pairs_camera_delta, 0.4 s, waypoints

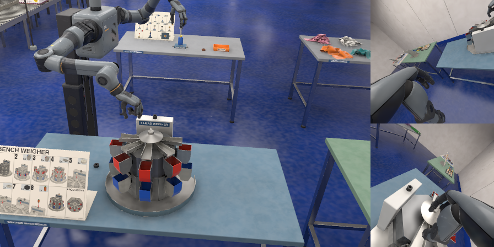R -241 -34 1560, -4 86 51, 100 6 -2, 26, tips 17 17 124, 26 75 125, 6 43 74, -13 40 65. L -50 -643 2173, -4 86 51, -74 -37 56, 69, tips 17 -4 124, 27 -89 125, 6 -89 125, -13 -40 67. Base. Camera 1865, 5 -86 -51

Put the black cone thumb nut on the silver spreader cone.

R: position x=-128 y=+65 z=+85 rotation rx=+0.3 ry=-0.2 rz=+0.3 grip=-1 thumb thumb_x=+0 thumb_y=+1 thumb_z=+0 index index_x=+0 index_y=+0 index_z=+0 middle middle_x=+0 middle_y=+0 middle_z=+1 ring ring_x=+0 ring_y=+0 ring_z=+1 | L: position x=+0 y=+0 z=+0 rotation rx=+0.0 ry=+0.0 rz=+0.0 grip=+1 thumb thumb_x=+0 thumb_y=+0 thumb_z=+0 index index_x=+0 index_y=+0 index_z=+0 middle middle_x=+0 middle_y=+0 middle_z=+0 ring ring_x=+0 ring_y=+0 ring_z=+0 | base forward=+0 left=+0 turn_left=+0.0
